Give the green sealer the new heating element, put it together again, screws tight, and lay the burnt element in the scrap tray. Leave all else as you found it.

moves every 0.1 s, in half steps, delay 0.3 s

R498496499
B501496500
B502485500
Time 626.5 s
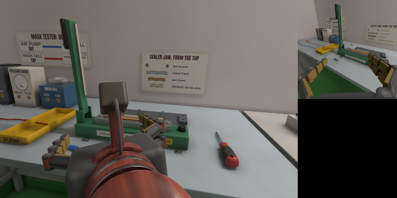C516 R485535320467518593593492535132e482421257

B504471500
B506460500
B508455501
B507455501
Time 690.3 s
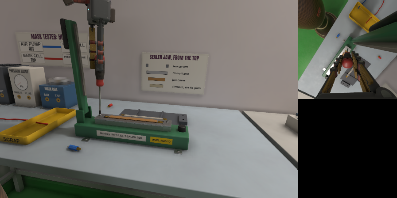C516 R465508381494600501464497593031e438384296

R502498501493626504500
R504498501493626504500
R506498498492618502500
R504504499494578502500
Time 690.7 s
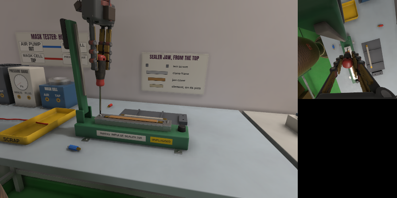C516 R466508382493600501551503586031e439384297

R499510498498524501500
R495508497504456499500
R493504496505404496500
R492502494507378496500
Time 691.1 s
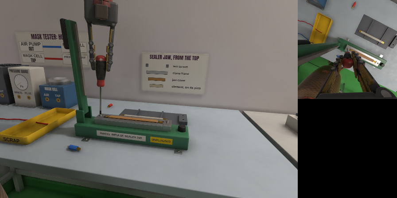C516 R467509382493600501596507527031e439384298

R494502493508372498500
R495504491508370498500
R497504490508370498500
R497504489508372498500
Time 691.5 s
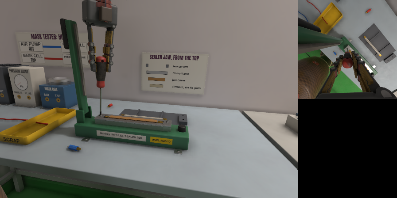C516 R466510382494600501570504571031e439384298

R498504488508372498500
R499504490508370498500
R501504489508370498500
R503504491508372498500
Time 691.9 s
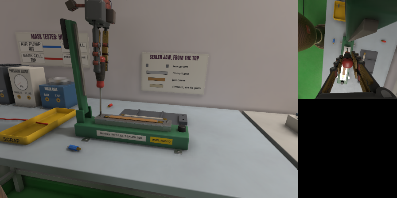C516 R465509381494600502489498599031e438384297

R504504493507372496500
R505504494507370496500
R505504494507370496500
R505504496507372496500
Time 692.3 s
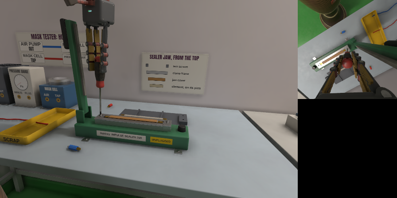C516 R466510380494600503415493553031e438384296

R505504496507372496500
R504504499507370496500
R504504499507370496500
R502504499509370495500
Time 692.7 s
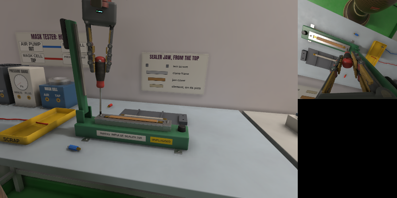C516 R467510379493600503406495467031e439384295

R502504499509372495500
R501504502509372495500
R499504502507380496500
R498504501505420496500
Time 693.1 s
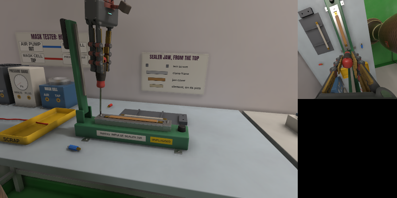C516 R468510380492600503467500405031e439385296

hold
R498504494501492498500
hold
hold
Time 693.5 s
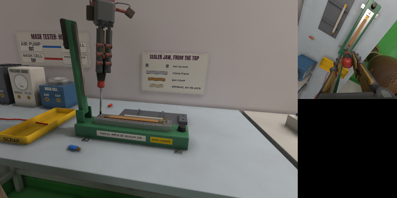C516 R468510381492600502542505409031e440385297

R501494498
R501486496498506501500
R500486494496548501500
R500490492494594502500
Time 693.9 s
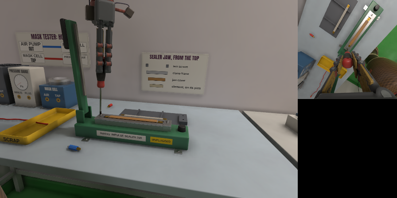C516 R468510381493600502544505411031e440385297

R497496490490622503500
R497496490490626503500
R496498493490626503500
R494496495490626503500
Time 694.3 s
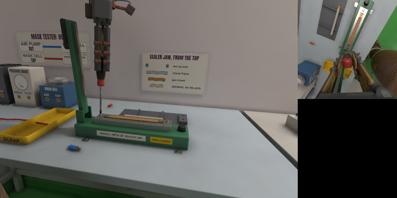C516 R468508381493600502514503401031e439385296

R493496496490626503500
R493496496490626503500
R493498496492628502500
R493496498492628502500
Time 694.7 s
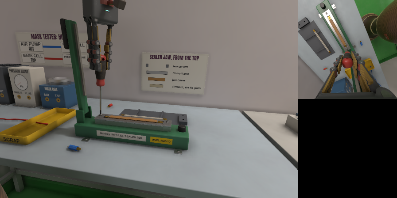C516 R468508380494600502432497427031e439384295

R494496500493626504500
R494496502491626505500
R496498501491628505500
R497496503490628503500
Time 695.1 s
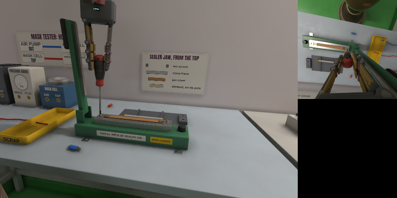C516 R466508379494600501401494508031e438384295

R497496503492626502500
R499496504492626502500
R501498502492626502500
R501496504490628503500
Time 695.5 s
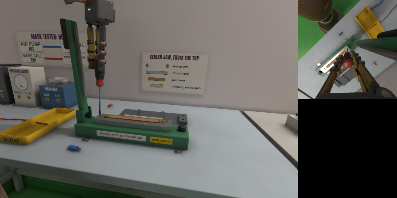C516 R465508380493600501445496583031e438384296

R503496503490628503500
R505498503492626502500
R504498501492626502500
R504498499492618502500
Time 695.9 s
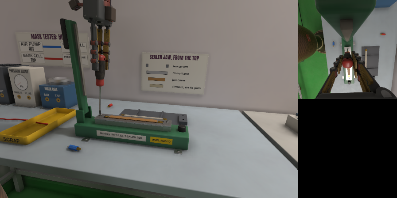C516 R465508381493600501530501595031e439384297

R504504499494578502500
R501510498498524501500
R497508497504456499500
R493504496508404498500
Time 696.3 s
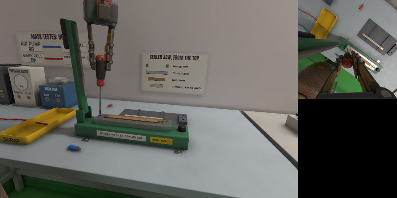C516 R466508382493600501592506538031e439384298

R492504494507378496500
R492504494507372496500
R493504492508370498500
R497504489508370498500
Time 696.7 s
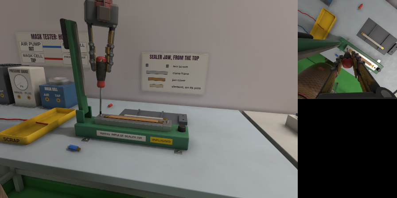C516 R466509382493600501584505554031e439384298

R498504488508370498500
R498504488508372498500
R499504490508372498500
R501504489508370498500
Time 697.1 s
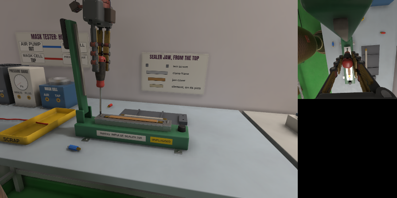C516 R465509381494600501511499599031e438384297

R503504491506370498500
R504504493505370496500
R504504493507372496500
R504504493507372496500
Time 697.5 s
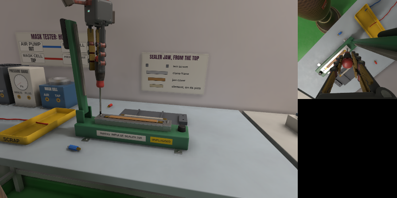C516 R466509380494600503429494570031e438384296

R505504494507370496500
R506504498507370496500
R504504499507370496500
R504504499507372494500
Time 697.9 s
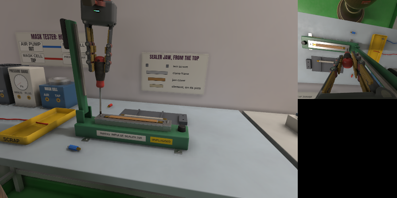C516 R467509379493600503401494489031e438384295

R502504499509372495500
R502504501509370495500
R501504502507370496500
R499502502507378496500
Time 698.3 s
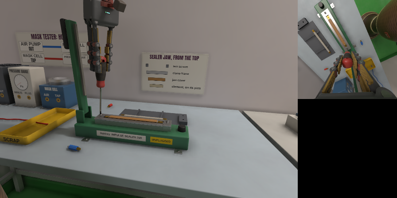C516 R468509380493600503447498415031e439385296

R498494501505420496500
R499486496501474498500
R500486492498542499500
R499490490494594502500
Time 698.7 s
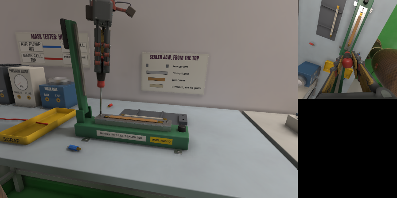C516 R468509381492600502531504405031e440385297

R497496490493622504500
R498496494491626505500
R496496495490626503500
R494498493490626503500
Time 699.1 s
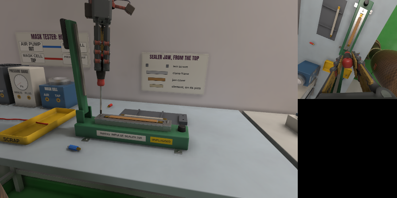C516 R468508380493600502514503401031e439385295

R492496494490626503500
R492496494490626503500
R493496498490628503500
R494498500491628505500
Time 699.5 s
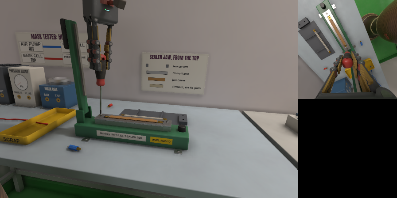C516 R468508380494600502432497427031e438384295

R494496500493626504500
R496496499492626502500
R494496502490626503500
R495496504490628503500
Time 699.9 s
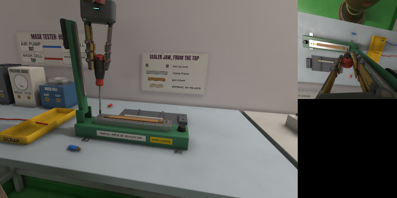C516 R466508379494600501401494508031e438384295

R497496505492628502500
R499496504492626502500
R501498502493626504500
R503498503493628504500
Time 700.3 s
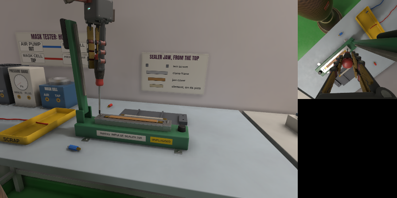C516 R465508380494600501444496583031e438384296

R505498503490628503500
R505496503490626503500
R504498501490626503500
R504496499492618502500
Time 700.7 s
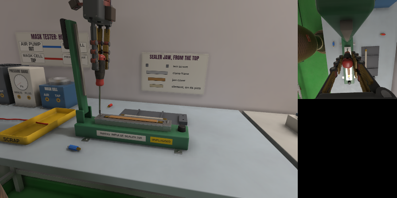C516 R465508381493600501530501595031e438384297

R501496498496578501500
hold
R499496498500506500500
hold
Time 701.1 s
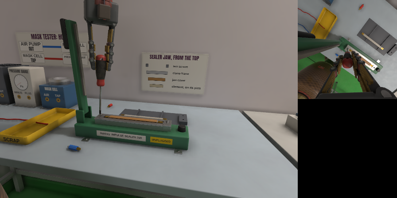C516 R467508382493600501592507538031e439384298

hold
hold
hold
R499504496
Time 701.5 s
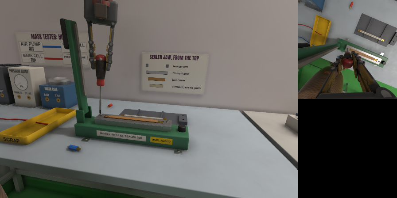C516 R467508382493600501597507524031e439384298

R499510496500492500500
R497510497504450499500
R493504496506404498500
R492502494508378498500
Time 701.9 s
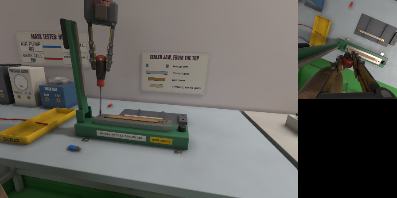C516 R467509382493600501597507524031e439384298

R493502492510374497500
R495504491508372498500
R495504491508372498500
R497504490508372498500
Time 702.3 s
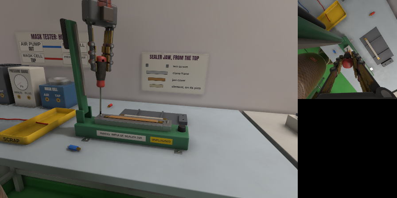C516 R466509382494600501562503579031e439384298

R498504488508372498500
R501504489508372498500
R501504489506372498500
R503504491506372498500
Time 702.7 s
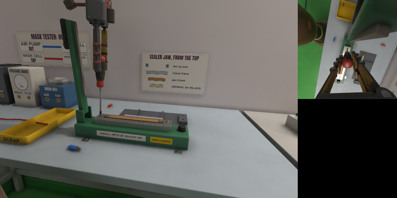C516 R465509381494600502478497597031e438384297

R503504491505372496500
R504504493507372496500
R505504494507372496500
R505504496505372496500
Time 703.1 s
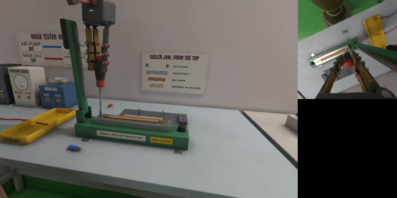C516 R466509380494600503410493543031e438384295

R505504496507370496500
R503504497507370496500
R504504499507372496500
R502504499507372494500
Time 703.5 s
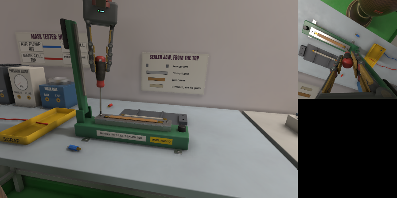C516 R467509380493600503410495457031e439384295

R502504501507372496500
R501504502509372495500
R500502500507380496500
R499494498505422496500
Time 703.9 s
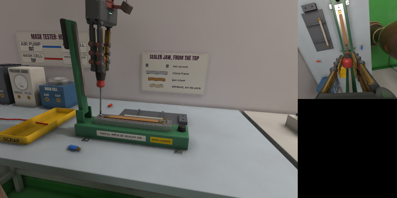C516 R468509380492600503478501402031e439385296

R499486496501476498500
R500484494496542499500
R500490492492594502500
R498496492492620502500
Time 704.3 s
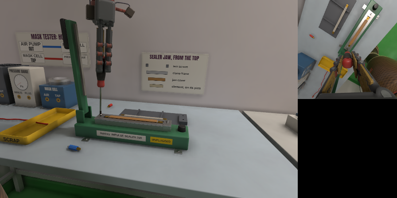C516 R468509381492600502543505410031e440385297

R498498492492626502500
R496496493490626503500
R496496493491626505500
R494496495490626503500
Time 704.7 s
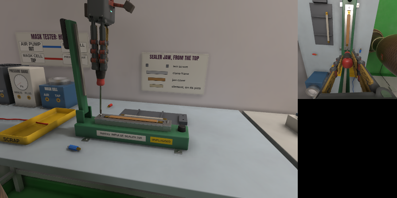C516 R468508380493600502480501402031e439384295

R493498496490626503500
R493498496490626503500
R493496498492628502500
R494496500492628502500
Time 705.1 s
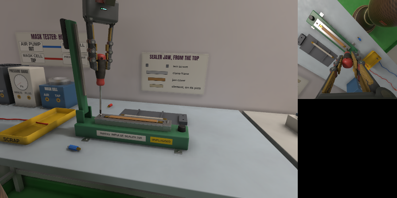C516 R467508379494600502411495454031e438384295

R494496500492626502500
R494496502491626505500
R497496503491626505500
R499496504492628502500
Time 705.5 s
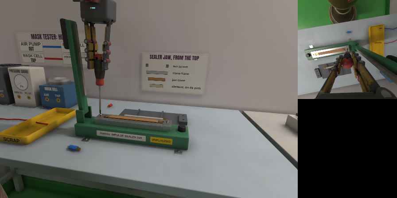C516 R466508379494600501409494541031e438384295

R499498504492628502500
R499496502492626502500
R501496502490626503500
R503496503490628503500
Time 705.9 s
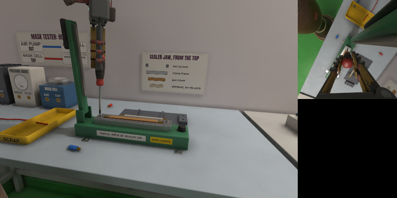C516 R465508381494600501475498597031e438384296

R505498503492628502500
R504498501492626502500
R504498499492618502500
R501504498494578502500
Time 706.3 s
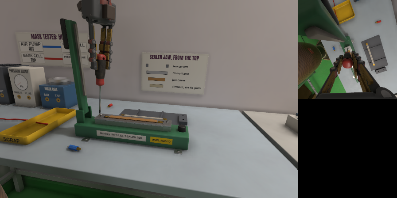C516 R466508382493600500560504580031e439384297

R499510498500524500500
R497508497504456499500
R494502495506404498500
R493502496508378498500
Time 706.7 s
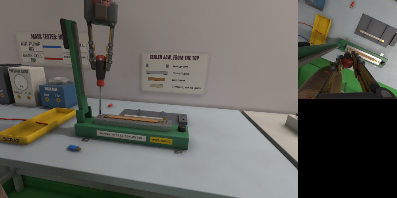C516 R467509382493600501597507525031e439384298

R494502493508372498500
R495502491508370498500
R495504489508370498500
R497504489508370498500
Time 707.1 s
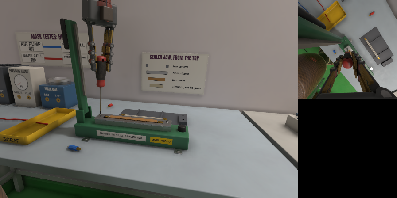C516 R466509382494600501562503578031e439384298

R499504490508370498500
R501504489506372498500
R502504491506372498500
R502504491507370496500
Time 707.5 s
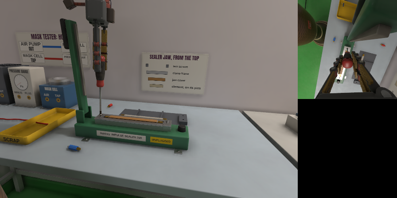C516 R465509381494600502477497597031e438384296

R503504491507370496500
R504504493507370496500
R505504494505372496500
R505504496505372496500
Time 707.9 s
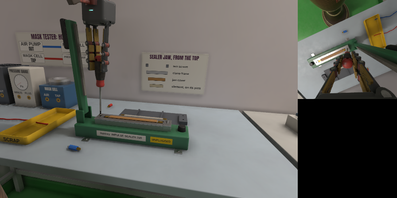C516 R466509380494600503410493543031e438384295

R505504496507370496500
R505504496507370496500
R503504497508370493500
R502504499508372493500
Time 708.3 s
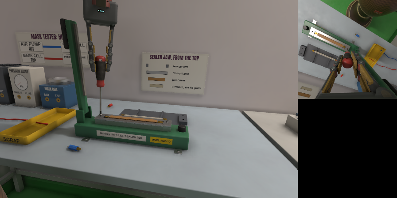C516 R467509380493600503410495457031e439384295

R502502501507372494500
R501502504507370496500
R501504502507378496500
R499504498505420496500
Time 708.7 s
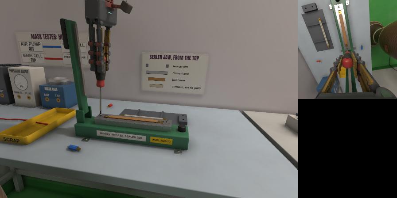C516 R468509380493600503478501403031e439385296

hold
hold
R499504496499498498500
R499502498
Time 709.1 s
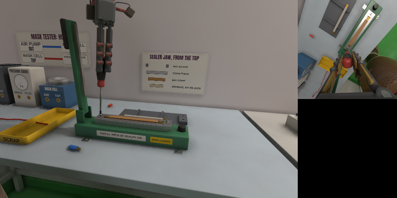C516 R468509381492600502544505410031e440385297

R501494498
R501486496499506498500
R500486494496548501500
R500490492492594502500
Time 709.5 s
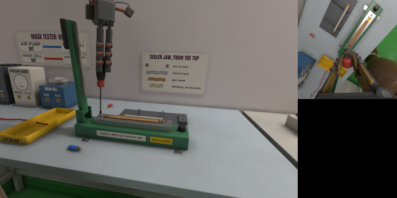C516 R468509381492600502544505411031e439385297

R497496490490620503500
R498496492490626503500
R496496493490628503500
R496496493492628502500
